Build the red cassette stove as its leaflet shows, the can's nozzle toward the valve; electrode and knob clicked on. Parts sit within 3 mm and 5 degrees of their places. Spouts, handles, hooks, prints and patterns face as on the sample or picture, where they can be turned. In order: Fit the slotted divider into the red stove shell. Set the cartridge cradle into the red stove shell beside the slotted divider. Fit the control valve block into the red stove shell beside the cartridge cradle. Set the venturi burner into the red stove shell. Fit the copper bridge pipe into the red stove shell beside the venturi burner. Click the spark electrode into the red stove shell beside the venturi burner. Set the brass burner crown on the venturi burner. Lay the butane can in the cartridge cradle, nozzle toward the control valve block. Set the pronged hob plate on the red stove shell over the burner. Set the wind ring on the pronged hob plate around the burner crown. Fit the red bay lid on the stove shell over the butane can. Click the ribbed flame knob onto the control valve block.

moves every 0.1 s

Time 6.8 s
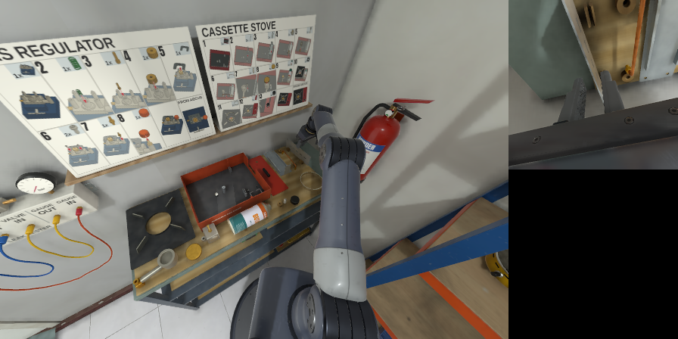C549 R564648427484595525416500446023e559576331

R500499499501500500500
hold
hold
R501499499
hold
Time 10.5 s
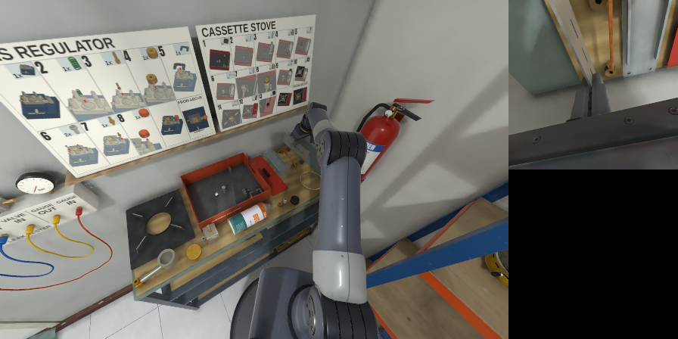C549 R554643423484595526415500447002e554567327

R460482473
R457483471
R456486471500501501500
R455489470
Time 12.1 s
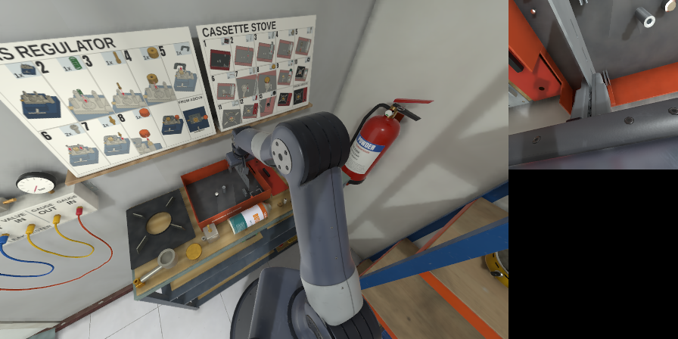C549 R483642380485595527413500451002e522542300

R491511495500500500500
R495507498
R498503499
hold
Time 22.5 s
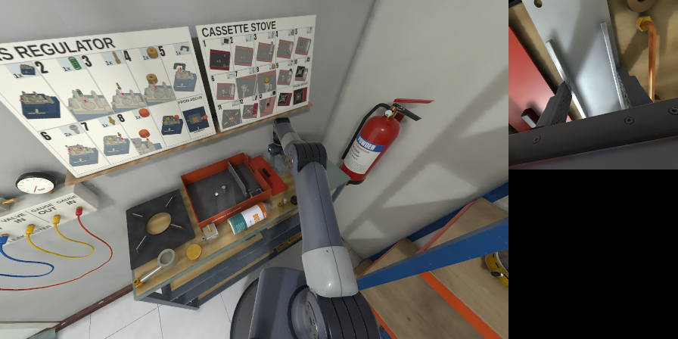C549 R534666413503600496589499545061e539583335

R505490490502499501500
R507484485504498502500
R507481481505495503500
R503480481505491502500
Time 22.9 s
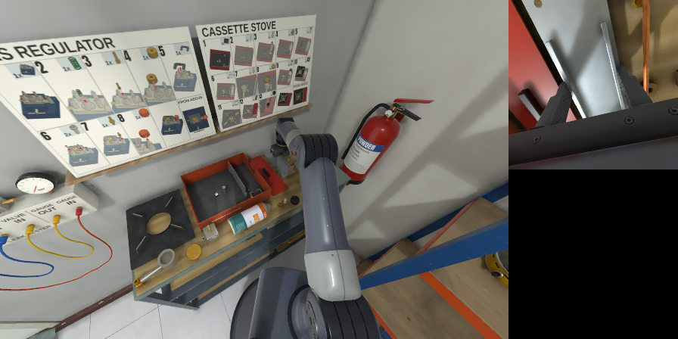C549 R537661407500600501587499549061e541570329

R499483484503488501500
R494485488502485500500
R491486490502483500500
R489487491502482499500
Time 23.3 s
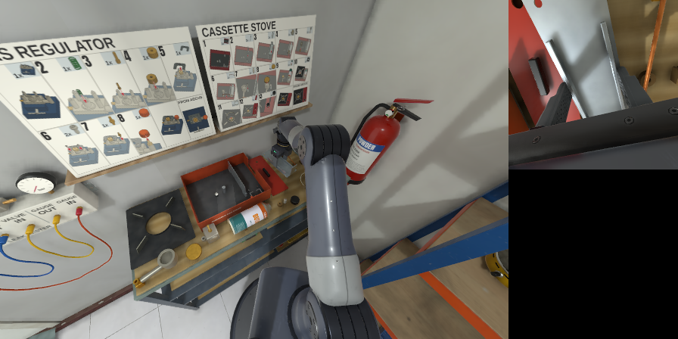C549 R534655402499600505574497567061e540560323

R490488491501481499500
R489488492501481499500
R489488493501481499500
R489489493501482499500
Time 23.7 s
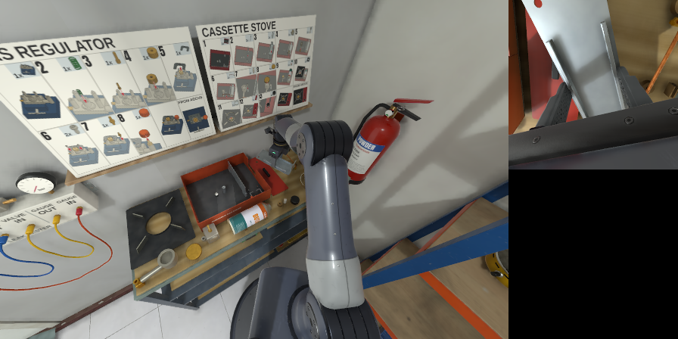C549 R529650399499600507552494585061e538556319

R489489493501481499500
R489489493501481499500
R490489494501482499500
R490490494501482499500
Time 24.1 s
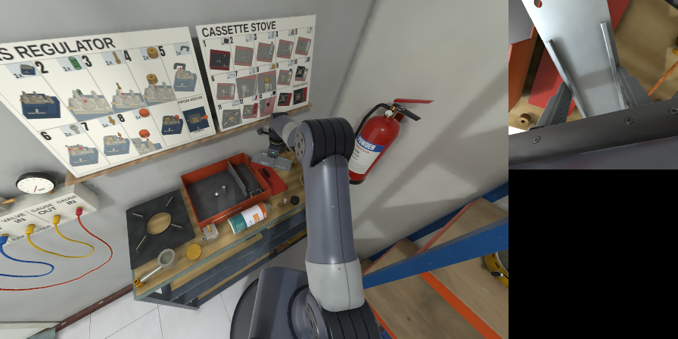C549 R525646396499600508526492596061e536552316

R490490494501481499500
R490491495501481499500
R491492495501482499500
R491493495501482499500
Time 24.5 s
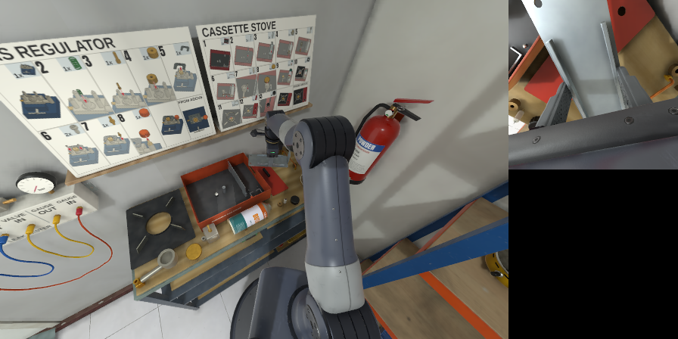C549 R520643394499600509498491600061e534550314

R491494495501481499500
R490496495501481499500
R491497495502482498500
R491497495502482498500
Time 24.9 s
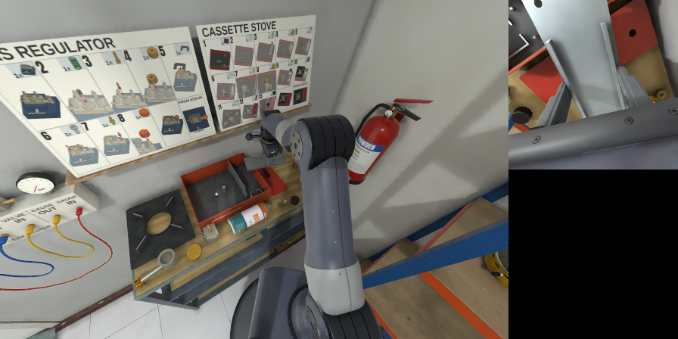C549 R516642393498599511470490595061e532549312

R491496495502481499500
R491496495501481499500
R492497496501481499500
R491497496502481499500
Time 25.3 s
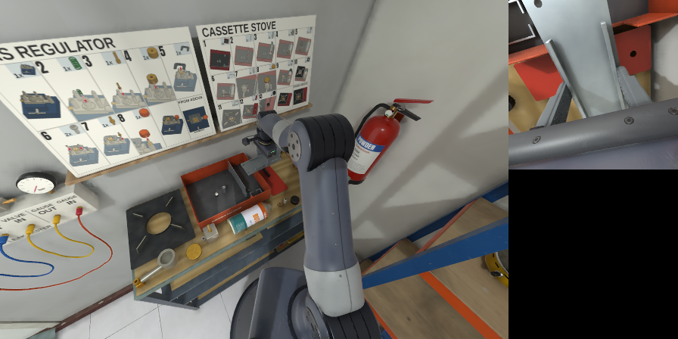C549 R512641391497599512444489582061e531547310

R491497496502481498500
R491497495502482498500
R491498496502482499500
R491497496502481499500
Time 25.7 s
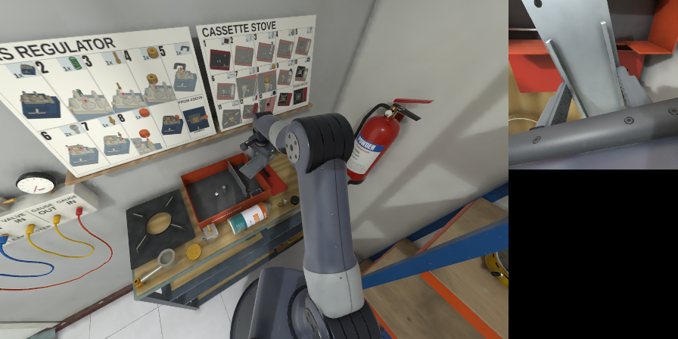C549 R507640390496599514423488563061e529546309

R491497496502481499500
R491497496502482499500
R492498496503482499500
R492498496503482498500
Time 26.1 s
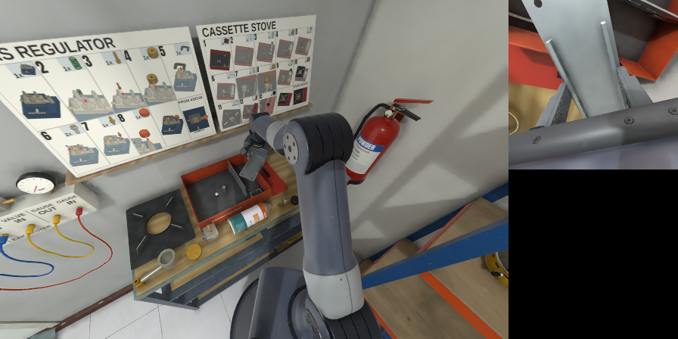C549 R503640389494599516408488538061e528545307

R491498496503482498500
R490498496502481499500
R491497496502481499500
R491497497503482499500
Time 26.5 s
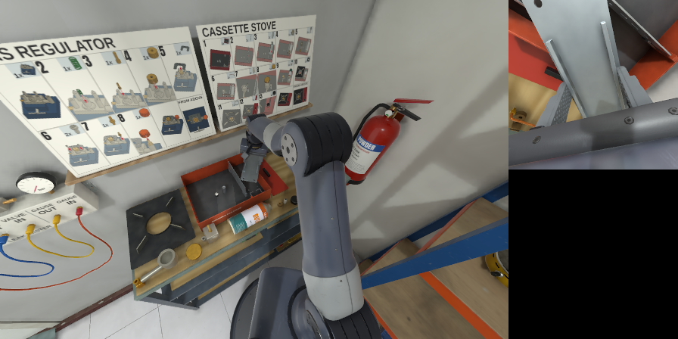C549 R499639387492598517401490510061e527544306

R491498497504482499500
R490498497504481498500
R490498497503481498500
R490500497503482498500
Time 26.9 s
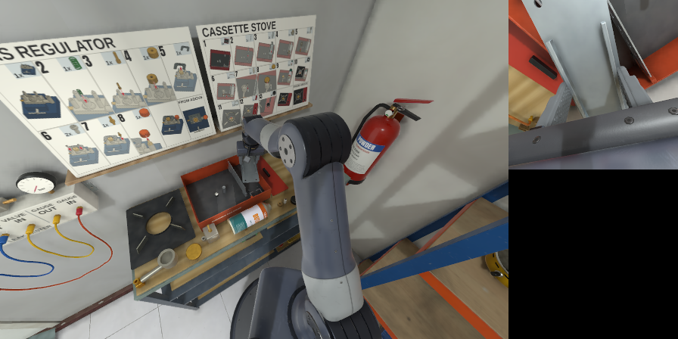C549 R494639387490597520402493482061e525544305

R491501498503483499500
R491501500503485498500
R491503502503487498500
R492507503503489498500
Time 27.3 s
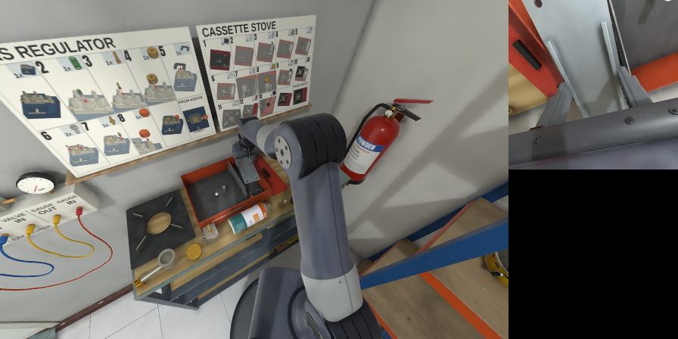C549 R490640387488597521409497459061e524545305

R496511504502491498500
R501516502501495499500
R504520498500498499500
R505521494498499498500
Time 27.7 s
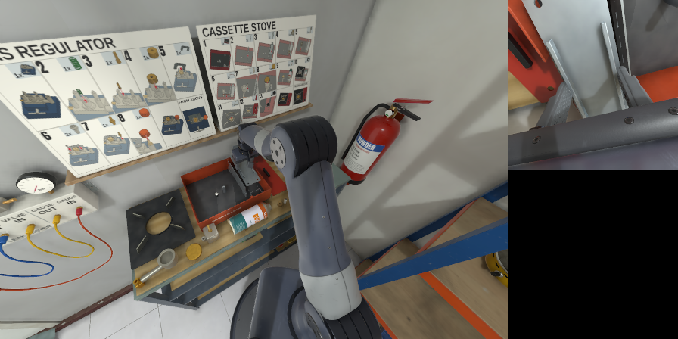C549 R489647388488597521413500451061e522548308

R504521494496500497500
R501520499495500497500
R498520503496500498500
R498515503498500499500
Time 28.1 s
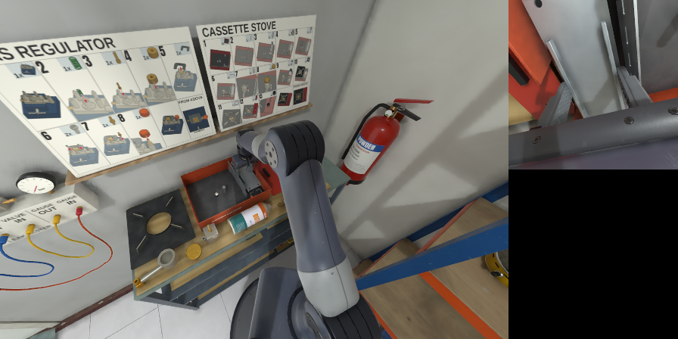C549 R489657388492599515413501451061e520554313

R499509502
R500502500500500500500
R501500499
hold
hold
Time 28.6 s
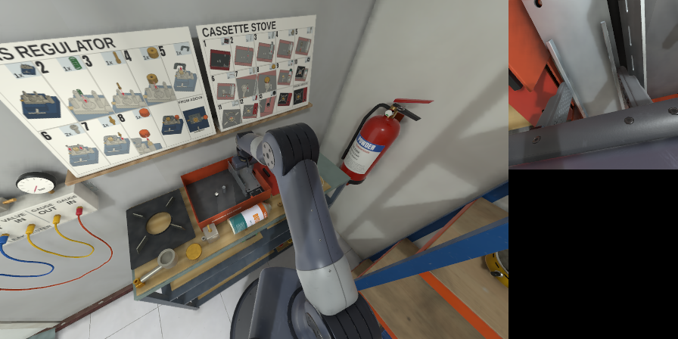C549 R489659388493599514413501451061e519556315

R500500499499500499500
R500501499497500498500
R500502499496500498500
R500501499496500498500
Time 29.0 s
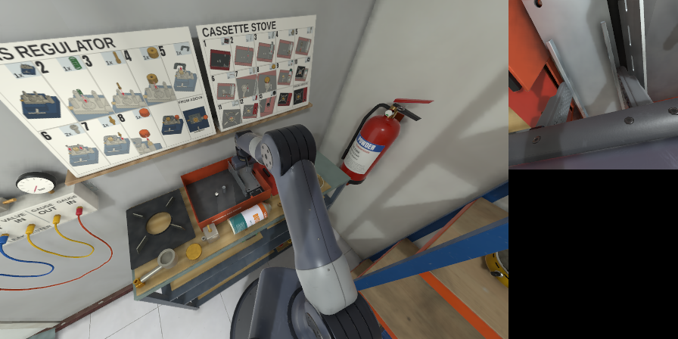C549 R489660388495599510413501451061e518558316

R500502499496500498500
R500502499497500498500
R500502499498500499500
R500503499
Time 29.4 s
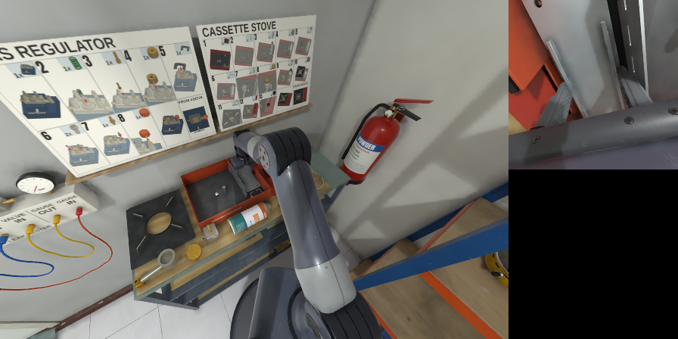C549 R489662388497600506413501451061e517561318

R501504499
R501504499
R501504499
R500503499
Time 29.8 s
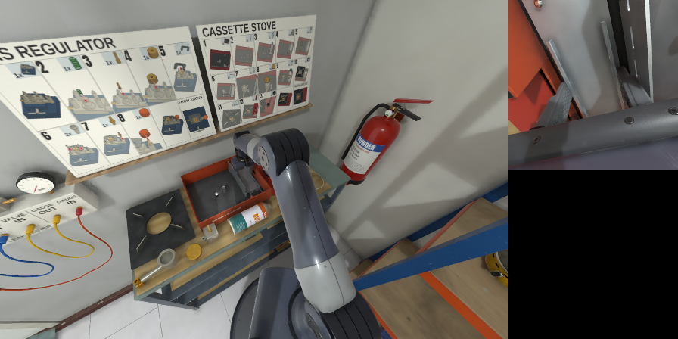C549 R489664388497600505413500451061e517562319

hold
hold
hold
R501500499500500500510
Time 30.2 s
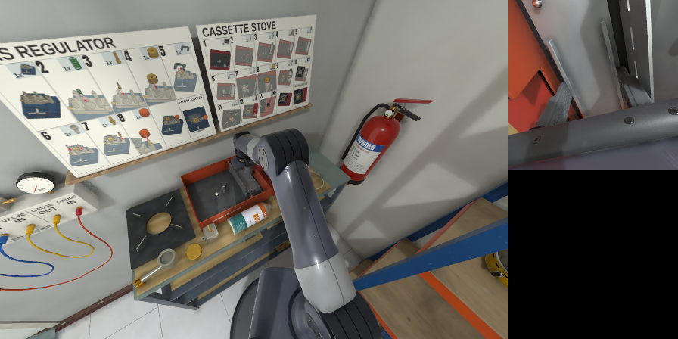C549 R488665388497600505413500451062e517562319

R501500499500500500503
hold
hold
hold
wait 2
